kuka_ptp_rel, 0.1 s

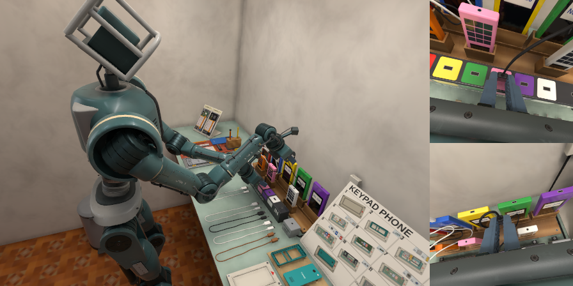R joints 41 -9 -10 81 -9 -79 12, 666 -118 1045, 70 0 -71, 0 -100 -1, 9. L joints 36 -8 -50 64 -14 -65 57, 593 -49 884, 72 0 -69, 1 -100 1, 15. Torso joints 490. Base. Camera 93 -766 1584, 29 81 -51, 95 -32 3

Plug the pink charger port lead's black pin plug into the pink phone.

R: GRIP(0.4)
L: PTP_REL {A1 -0.10, A2 0.03, A3 -0.10, A4 0.02, A5 -0.31, A6 0.19, A7 0.24}
L: GRIP(25.7)
